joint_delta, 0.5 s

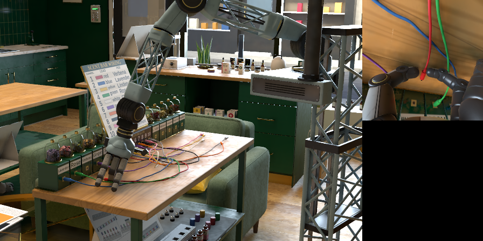R joints -47 67 11 90 -49 13 -30, 506 625 885, 16 19 -97, -60 80 6, 15, tips 0 -20 157, 30 125 157, 0 18 160, -30 125 157. Torso joints 752. Base. Camera -1015 1937 1569, 65 -73 -22, -74 -67 2

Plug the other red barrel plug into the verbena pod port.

R475506477485530499555502t500498503i500500500m500500500r500499500 B500500500
